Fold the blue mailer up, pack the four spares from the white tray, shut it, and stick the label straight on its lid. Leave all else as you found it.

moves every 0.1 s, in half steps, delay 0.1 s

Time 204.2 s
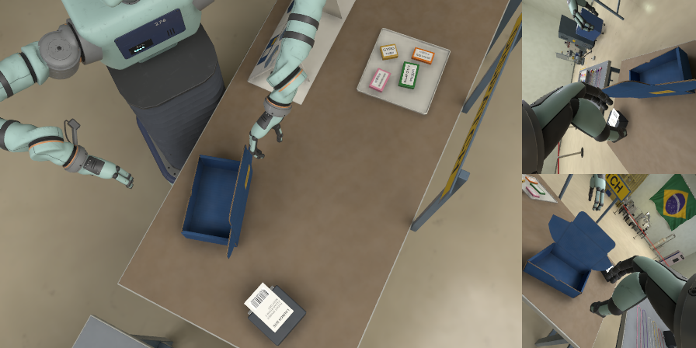C572 R393829348513599495592486463050t513508604i517570605m504571605e297793383 L489830369523593472578500563046t513490604i518431605m503431605e516770464

L539512541502464504500m500499500e502486538
L539512541502464504500e506496536
L538512540502464504500t500501500i500499500e508502536
L539514538503464502500e511508535
L539514538503464502500m500499500e515516533
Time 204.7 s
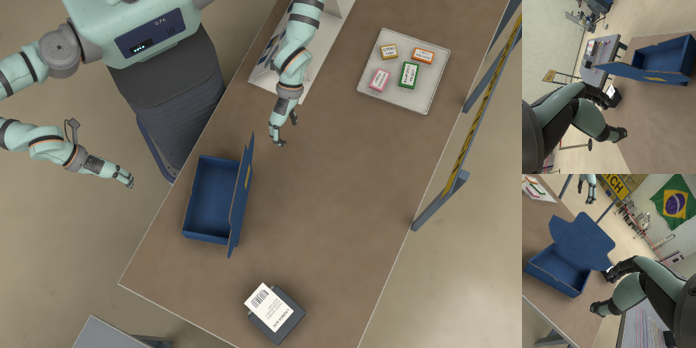C572 R393829348513599495592486463050t513508604i517570605m504571605e297793383 L500835380528594482552501586048t513491604i518430605m503430605e518769475

L539512538500464503500e517522535
L539510538500464503500t500501500i500499500e518526533
L541512539503464502500e519532531
L541512539503464502500m500499500e513524529
L539514538502464504500e509520529
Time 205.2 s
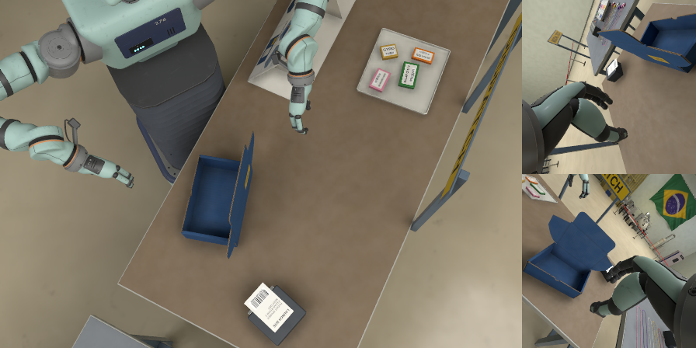C572 R394829349513599495592486463050t513508604i517570605m504571605e297793383 L511839391529595493520501598050t512492604i518429605m503429605e523776485

L537512537500464503500t500501500i500499500e510522527
L539512538502464501500
L541512539503464502500t500501500m500499500
L538512540502464504500
L539512538502466504500t500501500i500499500
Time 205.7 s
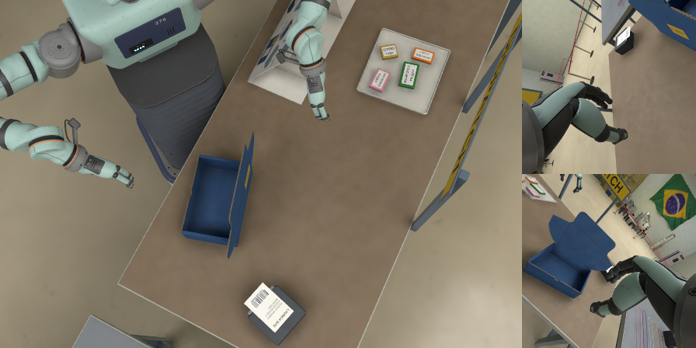C572 R394829348513599495592486463050t513508604i517570605m504571605e297793382 L523843401526596504485500599051t512493604i518429605m503428605e525781493

L539512538503466502500
L539512538502464501500t500501500m500499500
L539512538502464501500
L539512538502464504500t500501500i500499500e504518515
L541512539502464504500
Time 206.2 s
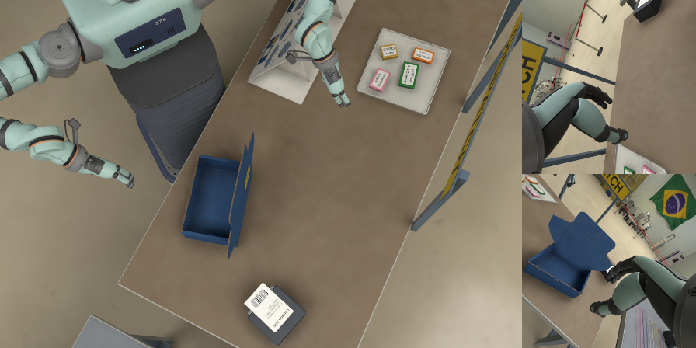C572 R394829348513599495592486463050t513508604i517570605m504571605e297793382 L534847412520597514453497588053t512493604i518428605m503427605e525785498

L541512539502464501500t500501500m500499500
L539512538502464501500
L539512538503466502500t500501500i500499500
L539512538502466504500
L541512539500464503500t500501500m500499500
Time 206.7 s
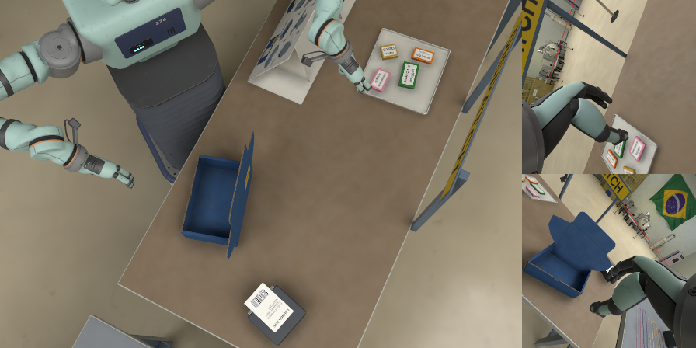C572 R394829348513599495592486463050t513508604i517570605m504571605e297793382 L545852422511597521426494567055t512494604i518427605m503427605e525788502

L541512539502464501500
L541512539503464502500t500501500i500499500
L541512539503464502500
L539512538500466503500t500501500m500499500
L539512538500466503500
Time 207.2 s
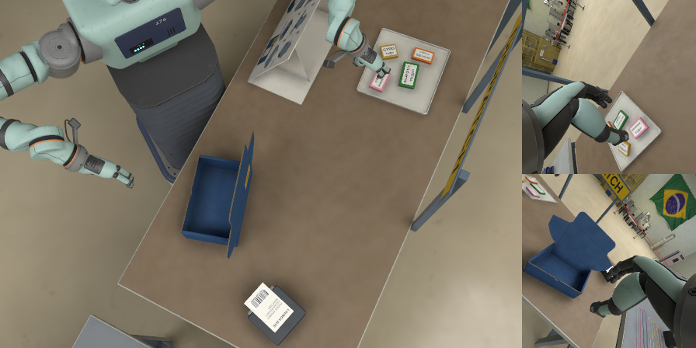C572 R394829348513599495592486463050t513508604i517570605m504571605e297793382 L556856433500597524408490538057t512495604i518426605m503426605e525789503

L539512541503464502500t500502500i500499500
L539512541503464502500t500501500
L541512539502464501500t500501500
L541512539502464501500
L539512541503466502500t500501500i500499500m500499500
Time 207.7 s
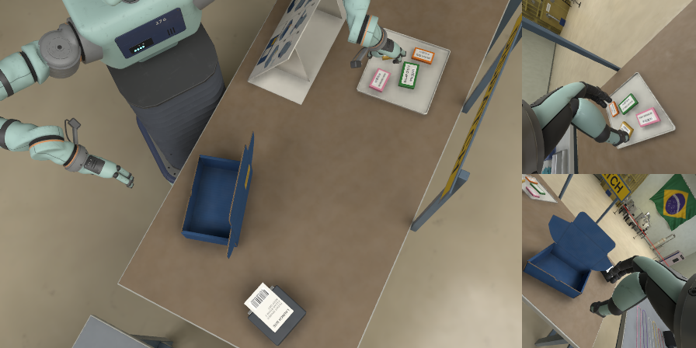C572 R394829348513599495592486463050t513508604i517570605m504571605e297793382 L568860444488596524401487504058t512496604i518425605m503425605e526790502

L538512540502466504500
L539512538500464503500
L541512539502464501500e507510483
L539512541502466501500t500501500m500499500e509512481
L539512541502466501500e508510479
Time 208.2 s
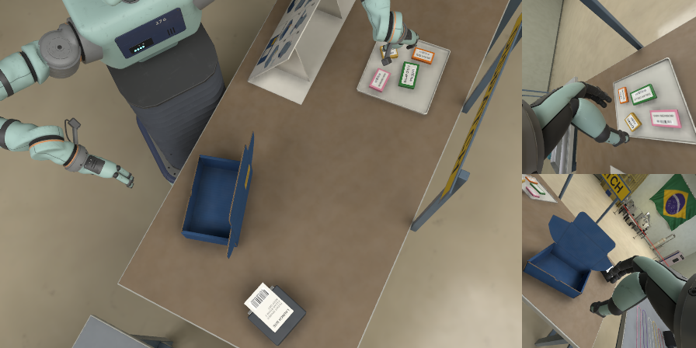C572 R394829348513599495592486463050t513508604i517570605m504571605e297793382 L579865454477596519406484470060t512497604i518424605m503424605e528792498

L536510536502468501500
L521504523502480501500
hold
hold
hold
